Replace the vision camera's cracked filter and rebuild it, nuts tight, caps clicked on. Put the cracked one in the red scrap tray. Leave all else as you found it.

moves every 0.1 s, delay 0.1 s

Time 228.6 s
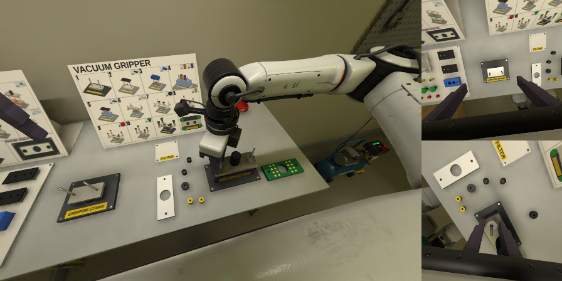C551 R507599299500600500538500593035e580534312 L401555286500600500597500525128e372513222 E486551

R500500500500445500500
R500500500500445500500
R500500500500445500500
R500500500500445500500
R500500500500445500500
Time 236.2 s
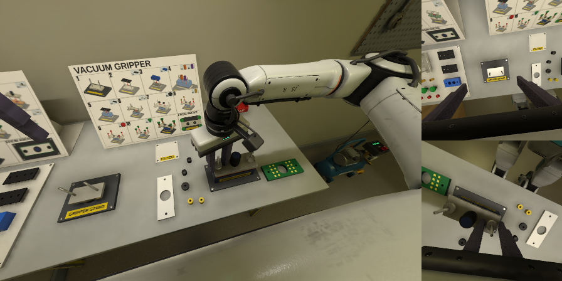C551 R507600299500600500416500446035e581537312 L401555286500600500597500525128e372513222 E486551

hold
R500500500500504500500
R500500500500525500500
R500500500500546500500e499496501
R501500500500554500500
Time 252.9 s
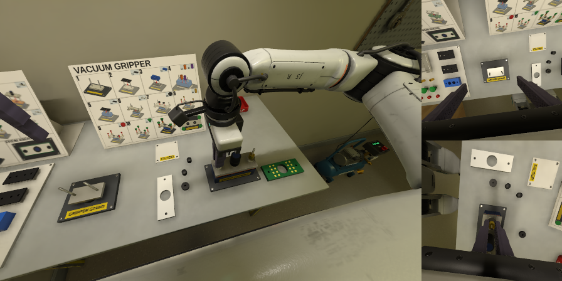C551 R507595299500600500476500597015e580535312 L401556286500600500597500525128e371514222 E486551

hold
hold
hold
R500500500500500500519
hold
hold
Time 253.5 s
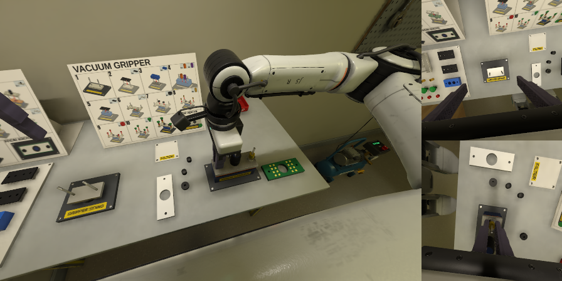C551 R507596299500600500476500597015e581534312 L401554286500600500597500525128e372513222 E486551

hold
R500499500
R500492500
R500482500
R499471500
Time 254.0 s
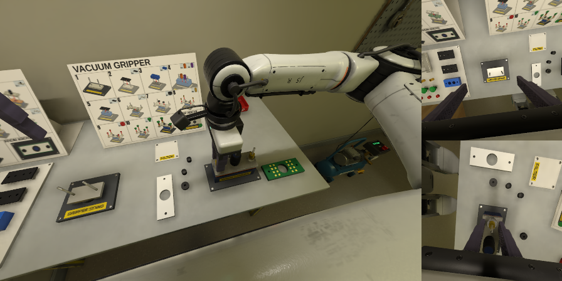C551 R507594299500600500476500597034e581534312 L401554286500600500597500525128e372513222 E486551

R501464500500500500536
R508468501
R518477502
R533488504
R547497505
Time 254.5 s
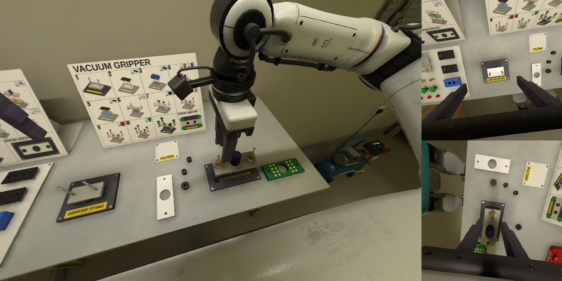C551 R511578300499600500476500597059e584526310 L401554286500600500597500525128e372513222 E486551

R554501505
R556501505e554505468
R556500506
R556501506
R555508505
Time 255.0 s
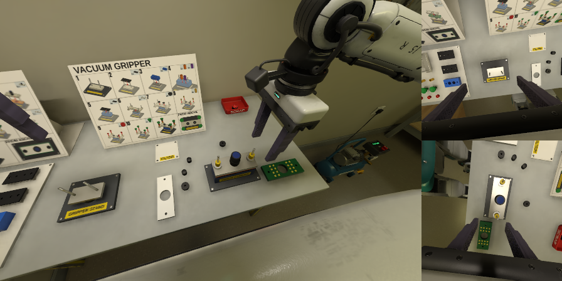C551 R539578303499600500476499597070e612530295 L401555286500600500597500525128e372513222 E486551

R552517505
R542531504
R529543503
R515550502
R506550501
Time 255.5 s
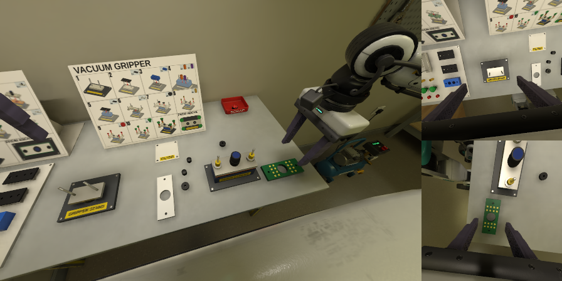C551 R563589305499600500476500597070e630536271 L401555286500600500597500525128e371513222 E486551

R501539500
R500525500
R499512500
hold
hold
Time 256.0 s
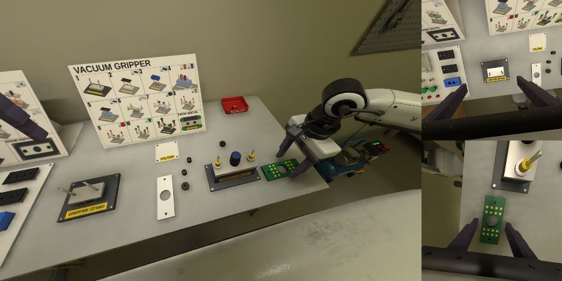C551 R566610306500600500476500597070e632539269 L401555286500600500597500525128e372513222 E486551

hold
R501507500
R501515501
R500517500
R500515500
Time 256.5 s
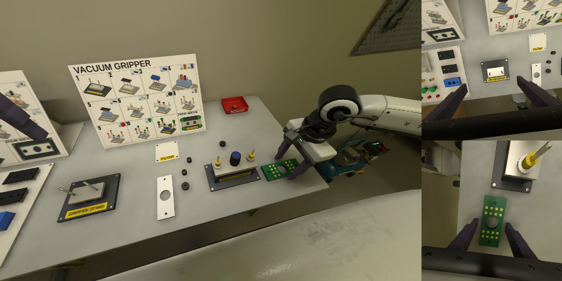C551 R566613306500600500476500597070e632539269 L401555286500600500597500525128e372513222 E486551

R500509500
hold
R500500500
R500500500500500499460
R500500500500500499460
R500500500500500500460
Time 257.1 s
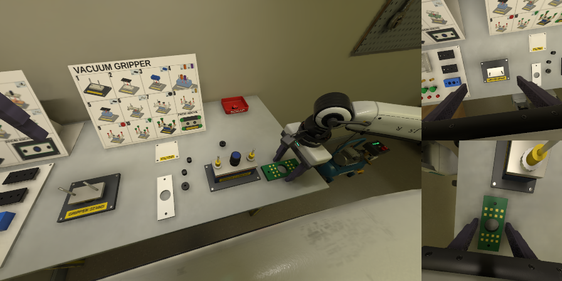C551 R566617306500600500476500597070e631540270 L401555286500600500597500525128e372513222 E486551

R500500500500501500460
R500500500500500500490
R500500500500500500490
R500500500500500500490
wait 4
R500490500
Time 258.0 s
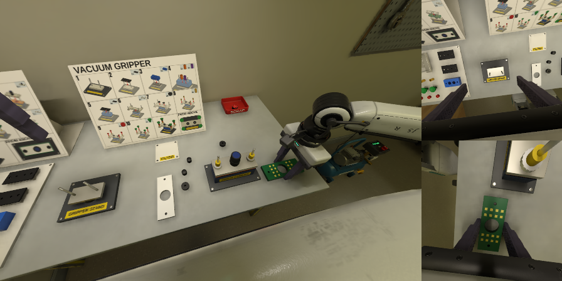C551 R566617306500600500476500597055e631540270 L401555286500600500597500525128e372513222 E486551

R500479500
R500464500
R500451500
R497445500
R491446499e493489515 Le500500500
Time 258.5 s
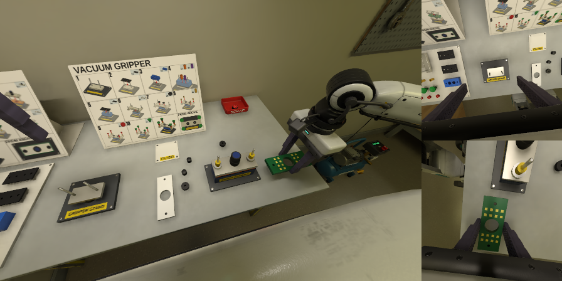C551 R566602306500600500476500597055e631538269 L401555286500600500597500525128e372513222 E486551

R477453499e484487529
R464462498
R453476498
R446488497
R443496497500500501500
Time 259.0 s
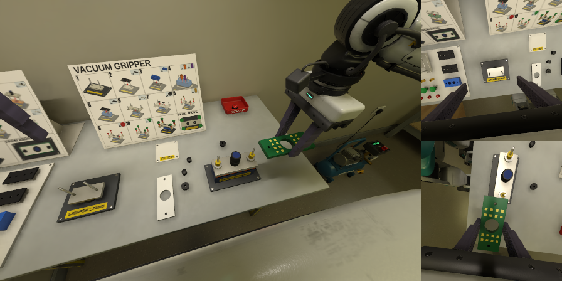C551 R551579305501600500476500597055e620532287 L401555286500600500597500525128e372513222 E486551

R444500497
R450503497
R460506497e465496520
R476511498
R490514500
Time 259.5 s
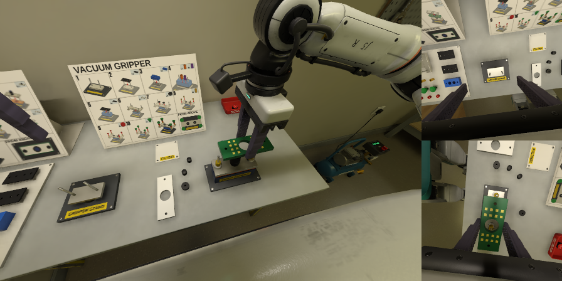C551 R523579303501600500476500597055e595529306 L401555286500600500597500525128e372513222 E486551

R497510501
hold
hold
hold
R501504500
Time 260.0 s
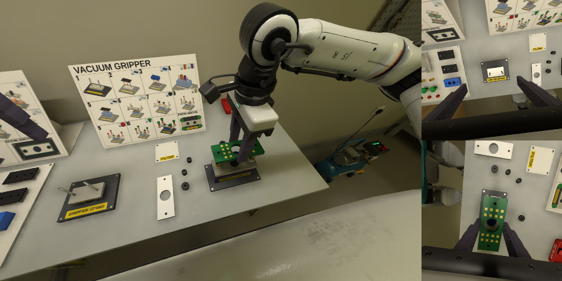C551 R520583303500600500476500597055e594531307 L401555286500600500597500525128e372513222 E486551

R501508499
R500512499
R500516500
R500516500
R500514500
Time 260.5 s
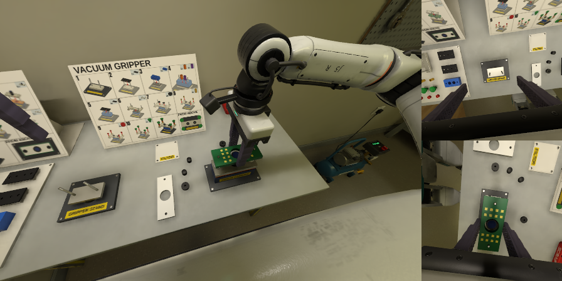C551 R520590303500600500476500597055e594533307 L401555286500600500597500525128e372513222 E486551

R500508500
hold
hold
R500501500500500500515
hold
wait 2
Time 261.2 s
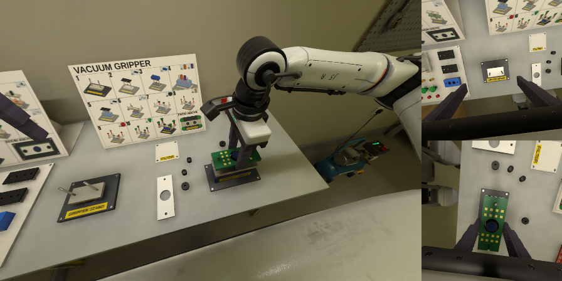C551 R520592303500600500476500597055e594535307 L401555286500600500597500525128e372513222 E486551

hold
hold
R500497500
R500492500
R500483500
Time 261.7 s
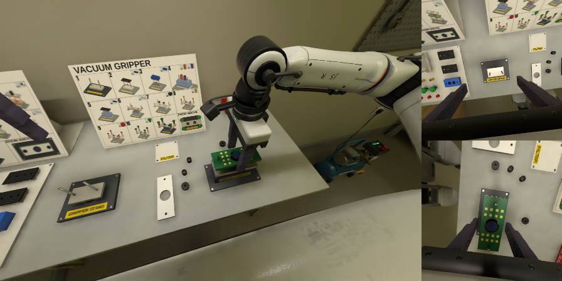C551 R520592303500600500476500597070e594535307 L401555286500600500597500525128e372513222 E486551

R500474500
R496472499500496500494
R489476496500491500500
R477484491500481500500
R462493486500469500500e461482511
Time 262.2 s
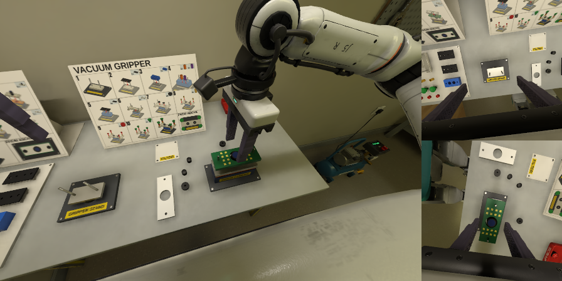C551 R517579301500600500466500594064e591529308 L401555286500600500597500525128e371513222 E486551

R452499483500462499500e451483512
R448500482500459500500e445493510
R447501480499457501500e443499506
R447501480500457501500
R447505481500457501500
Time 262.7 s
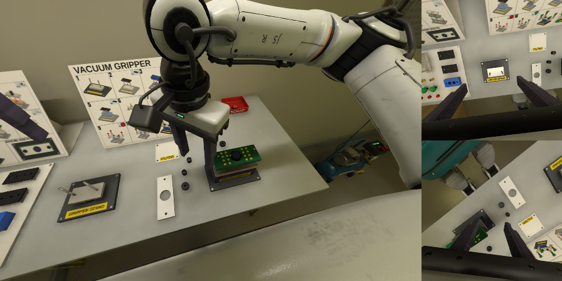C551 R490578291501600500410501544064e563524313 L401555286500600500597500525128e372513222 E486551

R449512482500458501500
R456524485500464501500
R467537488500473501500
R479547493500484501500
R490553497500493501500
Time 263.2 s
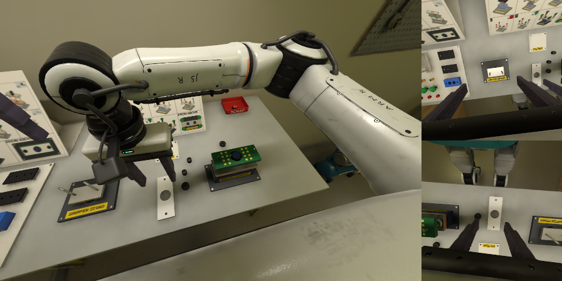C551 R466591283501600500402501480064e537530310 L401555286500600500597500525128e372513222 E486551

R498547500
R501533501
R500519501501500501500
R500508500
hold
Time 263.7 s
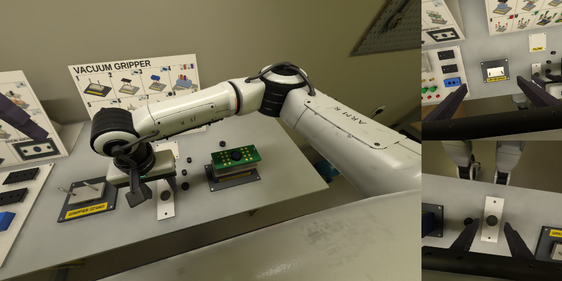C551 R465610282500600500403500476064e535541310 L401555286500600500597500525128e372513222 E486551

hold
hold
R500507500
R500514499
R500517499
R500515500
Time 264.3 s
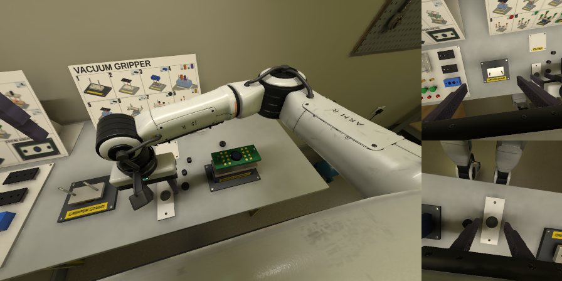C551 R465613282500600500403500476064e535542309 L401555286500600500597500525128e372513222 E486551

R500509500
R500503501
hold
R500500500500500500460
R500500500500500500460
R500500500500500500460
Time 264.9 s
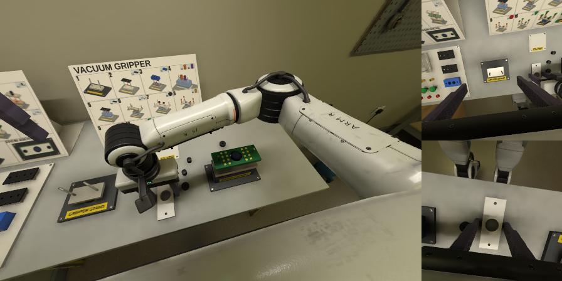C551 R465617282500600500403500476064e535545309 L401555286500600500597500525128e372513222 E486551

hold
R500500500500500500490
R500500500500500500490
R500500500500500500490
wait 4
R500490500
R500479500
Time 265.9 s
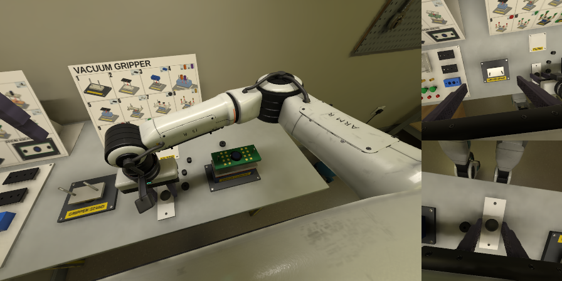C551 R465617282500600500403500476049e535545309 L401555286500600500597500525128e372513222 E486551

R500464500
R501451500
R504445501499503500500
R509446503499508500500
R521453508500517500500
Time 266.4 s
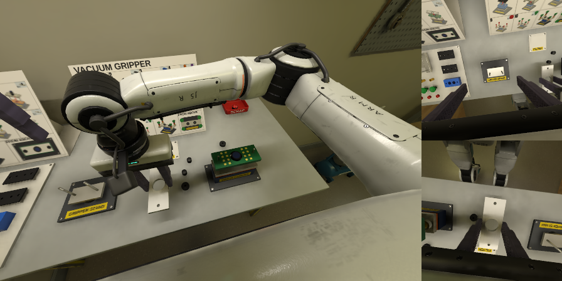C551 R466593283499600500402499480049e536533310 L401555286500600500597500525128e372513222 E486551

R534462513500527499500
R545477517500536499500
R551490519499542499500
R553497519499544499500
R554499520500544499500
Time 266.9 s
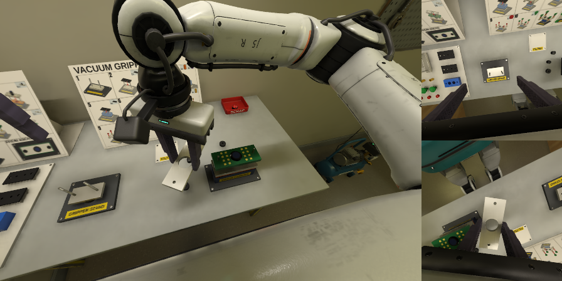C551 R485579290499600500406499533049e556525313 L401555286500600500597500525128e372513222 E486551

R554500520500544499500
R553501519500543499500
R547503517500538499500
R537506513500530499500
R522512508499518499500
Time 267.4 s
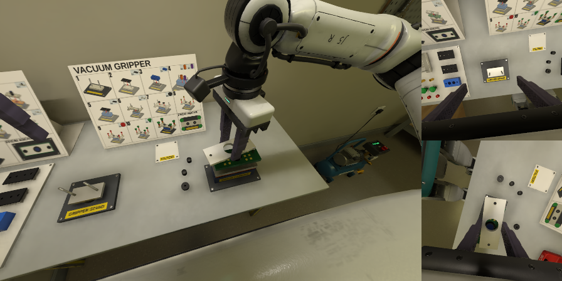C551 R516579301500600500464500593049e587525309 L401555286500600500597500525128e371513222 E486551

R510515504500508500500
R503510502
hold
hold
R500503500
R500508500e500499499
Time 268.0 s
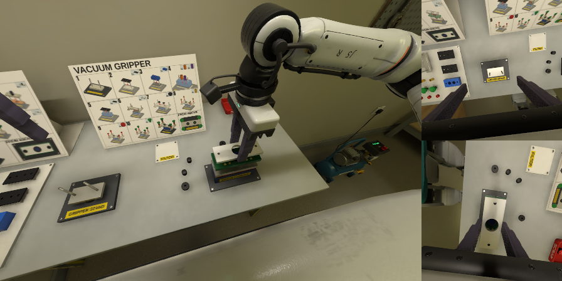C551 R520584303500600500476500597049e595528306 L401555286500600500597500525128e372513222 E486551

R500513500e499503500
R500515499e500506500
R500510499e500505500
R500503500e500503500
R500500500499500500500
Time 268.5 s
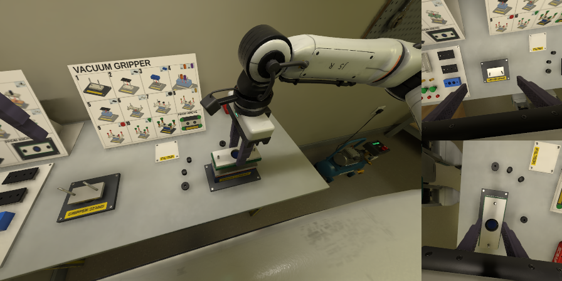C551 R520589303500600500476500597049e595530306 L401555286500600500597500525128e372513222 E486551

hold
hold
R500500500500500500515
hold
hold
hold
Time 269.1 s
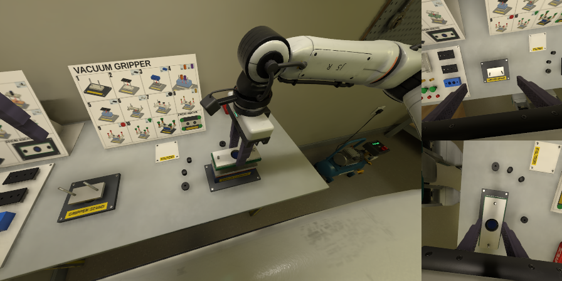C551 R520589303500600500476500597049e595530306 L401555286500600500597500525128e372513222 E486551

hold
hold
R500498500
R500487500
R498476500500500500470
R492475500
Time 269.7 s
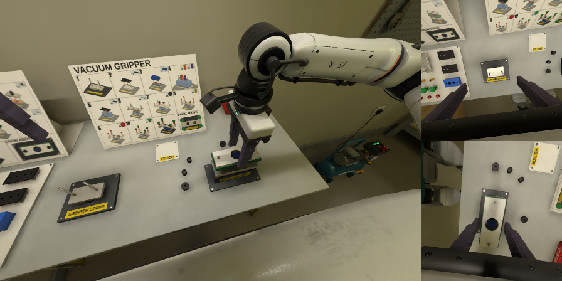C551 R520587303500600500476500597064e595529306 L401555286500600500597500525128e372513222 E486551

R484480500
R470489500
R456496500
R449501499e450491511
R447503499e450494508
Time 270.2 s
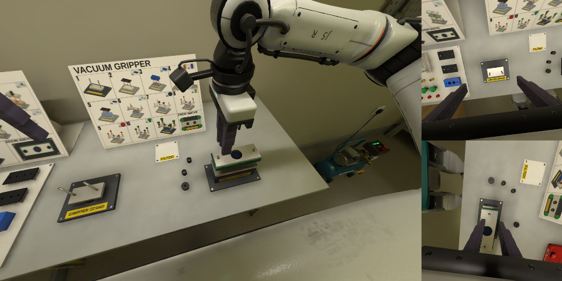C551 R507578303500600499476501597034e580524311 L401555286500600500597500525128e371513222 E486551

R449510500
R452520500
R463534500
R476545500
R488550500
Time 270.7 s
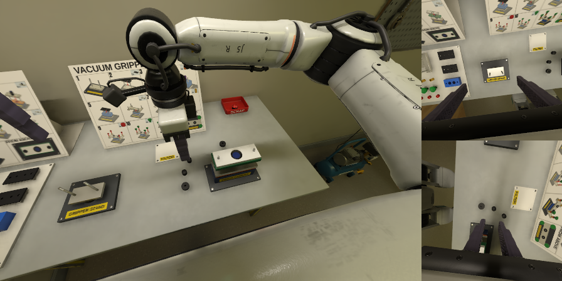C551 R481587302501600499476501597034e555526313 L401555286500600500597500525128e372513222 E486551

R496549500
R500538500
R501524500
R500512500
hold
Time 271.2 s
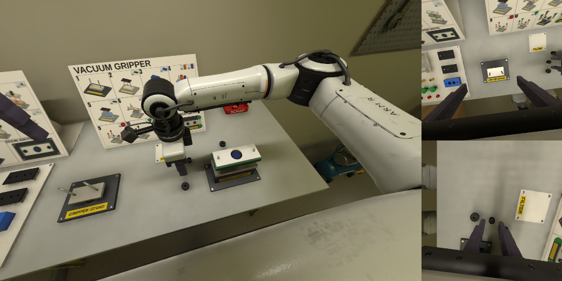C551 R478608302500600499476501597034e552538314 L401555286500600500597500525128e372513222 E486551

R500500500
hold
R500501500
R500507500
R501514500
R501517500
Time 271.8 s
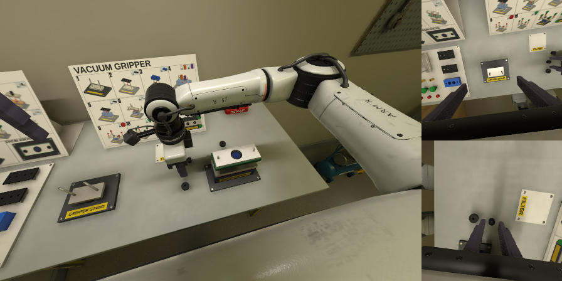C551 R478611302500600500476500597034e552539314 L401555286500600500597500525128e372513222 E486551

R500515501
R500509500
hold
hold
R500500500501500500466
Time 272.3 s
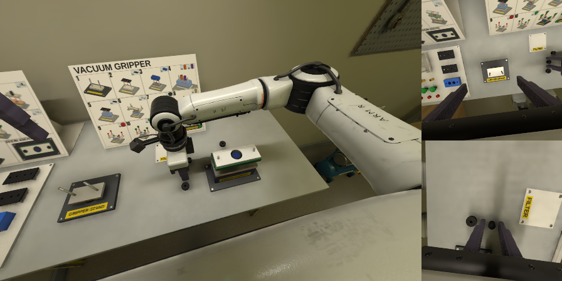C551 R478618302500600499476501597034e552542314 L401555286500600500597500525128e372513222 E486551

hold
R500500500500500500500
hold
hold
hold
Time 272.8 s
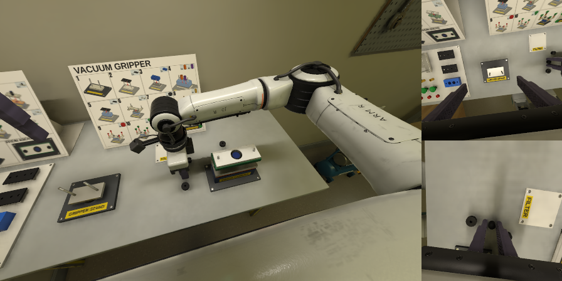C551 R478618302500600500476500597017e552542314 L401555286500600500597500525128e372513222 E486551

hold
hold
R500491500
R500480500
R500465500
R500453500
